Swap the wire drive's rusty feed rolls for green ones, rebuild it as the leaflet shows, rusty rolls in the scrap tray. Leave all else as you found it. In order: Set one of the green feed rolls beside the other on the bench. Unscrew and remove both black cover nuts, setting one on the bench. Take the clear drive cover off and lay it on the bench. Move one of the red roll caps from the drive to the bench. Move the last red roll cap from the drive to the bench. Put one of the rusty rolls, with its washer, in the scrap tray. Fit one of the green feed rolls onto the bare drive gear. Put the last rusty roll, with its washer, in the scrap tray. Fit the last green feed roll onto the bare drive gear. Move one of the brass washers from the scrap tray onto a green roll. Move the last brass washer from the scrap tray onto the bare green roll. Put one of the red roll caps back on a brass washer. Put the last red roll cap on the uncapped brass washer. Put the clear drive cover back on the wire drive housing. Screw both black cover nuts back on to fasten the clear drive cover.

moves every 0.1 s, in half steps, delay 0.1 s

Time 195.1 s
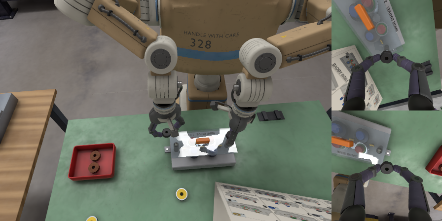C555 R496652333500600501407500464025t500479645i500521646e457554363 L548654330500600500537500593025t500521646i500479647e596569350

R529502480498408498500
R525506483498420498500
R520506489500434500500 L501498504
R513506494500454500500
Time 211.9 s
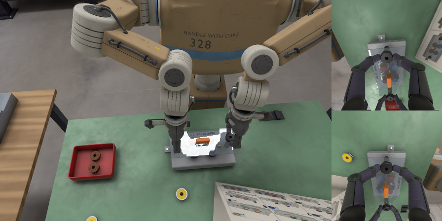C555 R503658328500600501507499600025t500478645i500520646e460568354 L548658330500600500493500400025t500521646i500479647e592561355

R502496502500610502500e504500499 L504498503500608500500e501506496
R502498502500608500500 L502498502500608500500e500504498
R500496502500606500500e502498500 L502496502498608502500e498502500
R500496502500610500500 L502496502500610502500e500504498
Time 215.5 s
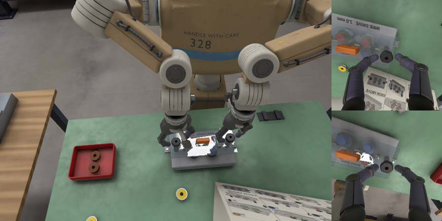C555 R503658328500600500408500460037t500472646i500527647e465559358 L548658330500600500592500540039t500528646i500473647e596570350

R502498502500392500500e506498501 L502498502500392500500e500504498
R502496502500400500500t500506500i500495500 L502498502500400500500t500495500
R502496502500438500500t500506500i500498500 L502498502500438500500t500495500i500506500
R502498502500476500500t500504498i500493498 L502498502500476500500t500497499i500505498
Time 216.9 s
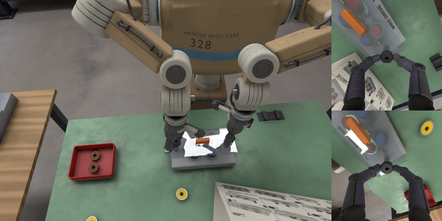C555 R503658328500600501436501423025t500479646i500521646e465559358 L548658330500600500564500577025t500521645i500479646e596570350

R499496504500606500500 L502496502500606500500
R501496504500606502500 L502496502500606500500e490478513
R501496504500606502500 L501496504500606500500
R499496504500604502500 L501496504500604500500
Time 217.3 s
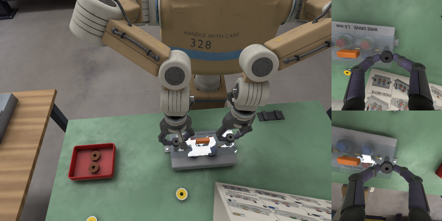C555 R503658328500600501400500491025t500479646i500521646e462563356 L548658330500600500600500509025t500521645i500479646e594565352

R499496504500606500500 L502496502500606500500
R501496504500604500500e497512495 L504496503500604500500
R501496504500604502500 L504496503500604500500
R501496504500606502500 L504496503500606500500e497496504
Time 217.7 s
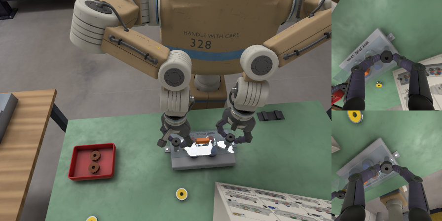C555 R503658328501600501422500563025t500479646i500521646e460566355 L548658330500600500578500437025t500521645i500479646e592561355

R501496504500606500500 L504496503500604502500e500504498
R501496504500606500500e502504498 L504496503500604502500e501504496
R501496504500606502500 L504496503500606500500e501506496
R501496504500604502500e508496499 L504496503500606500500
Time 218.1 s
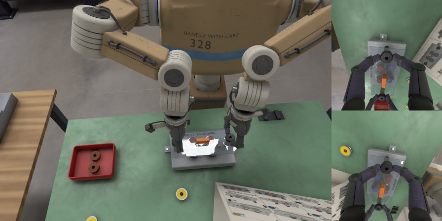C555 R503658328500600500490500600025t500479646i500521646e459569354 L548658330500600500510500401025t500521645i500479646e592560356

R501496504500604500500 L504496503500604500500e498502500
R501496504500606500500e500504498 L504496503498604500500e501508496
R502496502502608500500e504498501 L504496501498606500500
R504496501500608500500 L502498502500608502500e498502500
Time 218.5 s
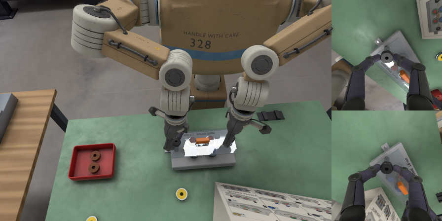C555 R503658328500600500563500578025t500479646i500521646e459569354 L548658330500600500438500422025t500521645i500479646e592561355

R504496499498606500500e504500499 L502498502500606502500e501508494
R504498501498608500500 L502498502500608500500e498506498
R505496497498606500500e502504498 L502498502500608500500e496502499
R502498498500606500500e504498501 L502498500500608500500e500504498
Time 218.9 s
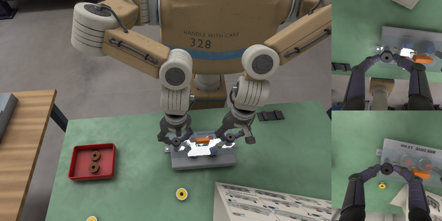C555 R503658328500600500599500511025t500479646i500521646e460569354 L548658331500600500401500489025t500521645i500480646e592561355

R502498500500606500500 L502498500500606502500
R500498500500598500500e502498500 L502498502500598500500e498502500
R500498502500562500500 L502498502500562500500
R501496504498524500500 L505498507500522500500
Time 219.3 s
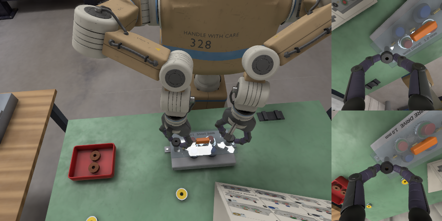C555 R503658328500600501579501439026t500479646i500521646e460568354 L547658330500600500421500561025t500522646i500480646e592560356

hold
R505496507500500500500
hold
hold
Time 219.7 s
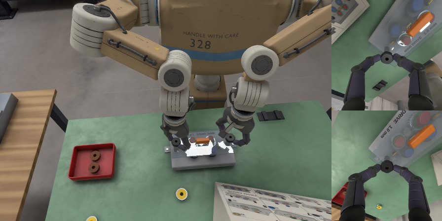C555 R502658327500600500572500431025t500479646i500521646e460568354 L548658330500600500427500569025t500522646i500480646e592560356

Rt500513496i500482494 Lt500487496i500517495
R505498507500498500500t500504499i500494499 Lt500496499i500506499
Rt500499500i500501500 Lt500501500i500499500
Rt500497500i500503500 Lt500503500i500497500
R503498505t500495500i500504500 Lt500505500i500496500
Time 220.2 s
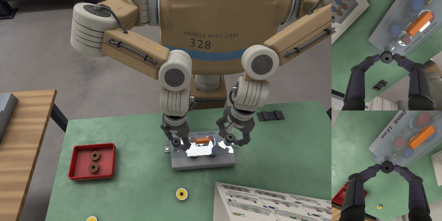C555 R503658328500600500572500431029t500478646i500523647e460568354 L548658330500600500428500569028t500523646i500478646e592560356

R502494502t500490500i500509500 L502496502500500500500t500509500i500491500
R500484502500500500500t500492500i500507500 L500484502t500507500
R500468502t500496500 L502468502
R502450502500494500500t500487500i500513500 L504450503500494500500t500513500i500486500
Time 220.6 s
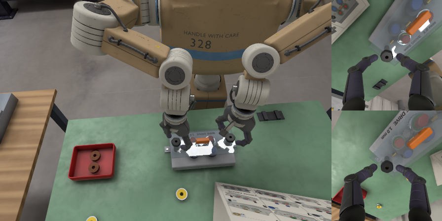C555 R503656328500600500572500431045t500469646i500530647e460568354 L548656330500600500428500569044t500531646i500470647e592560356

R499436504500486500500e505456521 L505436505500486500500
R488422510500476500500e501436536 L512422512500476500500
R475414521500468500500e487434545 L523414522500468500500
R457430534500466500500e463452543 L541428538500466500500
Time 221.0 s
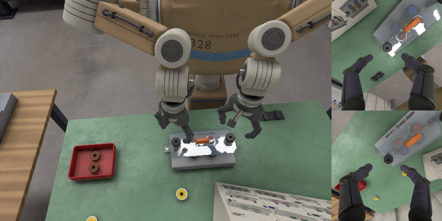C555 R501642329500600500581500441068t500457646i500542647e459558359 L549642332500600500419500559068t500543646i500458647e595553360

R439458542502466500500e444474538 L557456551502468500500i500499500
R435484543502470502500e440490534 L561482551502470500500
R444500538502476502500e448500527 L556500547502474498500
R462510527502482500500e465504515 L539510534502482498500
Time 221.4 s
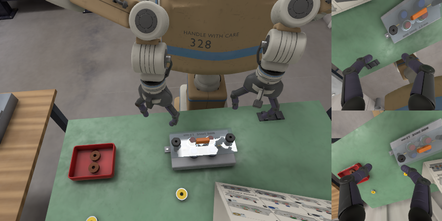C555 R489634337500600500592500461069t500457646i500542647e447551369 L561634341499600499408499539069t500544646i500458647e609545363

R480512515502490500500e481506503 L521512519502488498500
R493506507500496502500 L509508509
hold
L504498503500500500500
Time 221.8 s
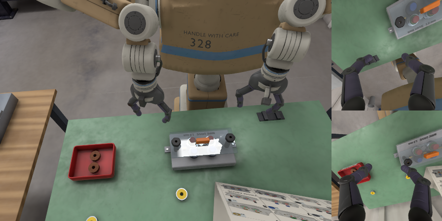C555 R484637340500600500595500468069t500457646i500542647e442551371 L565636345500600500405500532069t500544646i500458647e614546363

hold
hold
hold
hold
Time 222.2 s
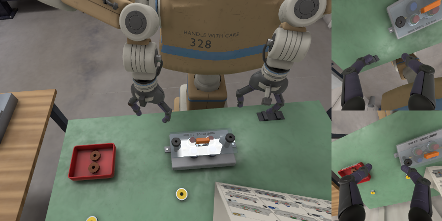C555 R485637340500600500595500468069t500457646i500542647e442551371 L565636345500600500405500532069t500544646i500458647e615546363

hold
hold
hold
hold
